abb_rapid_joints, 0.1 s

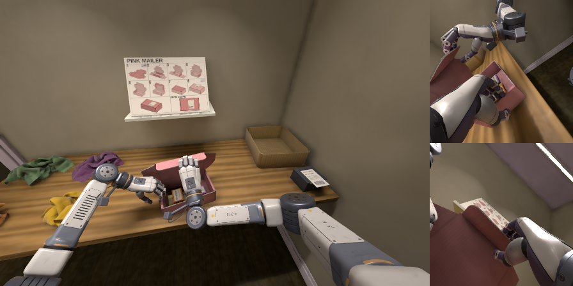R joints 55 18 -92 94 -62 -79 98, 619 29 1038, 98 3 -20, 19 14 97, 25, tips 15 29 125, 21 70 125, 4 69 125, -12 68 121, -27 66 109. L joints 38 29 -23 80 82 -89 -68, 563 175 905, 3 -18 -98, -3 98 -18, 30, tips 15 -24 124, 21 -67 125, 4 -72 125, -12 -70 121, -27 -72 109. Torso joints 729. Base. Camera 132 -17 1461, 82 -14 -55, -17 -98 0
T_ROB_R: MoveAbsJ [55.1,18.1,-92.0,94.1,-62.5,-78.7,98.2], vmax, fine, tool0;
T_ROB_R: g_MoveTo 25.4;
T_ROB_R: Set_thumb [14.9,29.4,124.5];
T_ROB_R: Set_index [21.1,70.3,125.2];
T_ROB_R: Set_middle [4.1,69.3,125.2];
T_ROB_R: Set_ring [-11.8,68.0,121.2];
T_ROB_R: Set_little [-27.5,66.3,109.0];
T_ROB_L: MoveAbsJ [37.5,28.6,-22.5,79.6,82.0,-88.6,-67.5], vmax, fine, tool0;
T_ROB_L: g_MoveTo 30.1;
T_ROB_L: Set_thumb [15.1,-24.2,124.1];
T_ROB_L: Set_index [20.9,-66.8,124.6];
T_ROB_L: Set_middle [4.0,-71.8,125.3];
T_ROB_L: Set_ring [-12.2,-69.9,121.3];
T_ROB_L: Set_little [-27.4,-72.0,109.1];
Set_torso [728.7];
Set_base [0.0,0.0,0.0];

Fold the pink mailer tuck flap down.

T_ROB_R: MoveAbsJ [55.2,17.3,-91.3,91.3,-62.2,-77.0,101.7], vmax, fine, tool0;
T_ROB_R: g_MoveTo 23.1;
T_ROB_R: Set_thumb [14.8,29.2,124.5];
T_ROB_R: Set_index [22.1,66.2,125.2];
T_ROB_R: Set_middle [4.6,67.2,125.2];
T_ROB_R: Set_ring [-12.7,65.2,121.8];
T_ROB_R: Set_little [-27.5,66.6,108.9];
T_ROB_L: MoveAbsJ [37.6,28.1,-24.1,77.2,80.3,-88.7,-68.3], vmax, fine, tool0;
T_ROB_L: g_MoveTo 31.7;
T_ROB_L: Set_thumb [14.7,-24.7,124.5];
T_ROB_L: Set_index [20.9,-72.3,126.1];
T_ROB_L: Set_middle [4.5,-69.5,128.3];
T_ROB_L: Set_ring [-12.2,-69.9,121.4];
T_ROB_L: Set_little [-27.2,-72.3,109.0];
Set_torso [727.5];
Set_base [0.0,0.2,0.0];
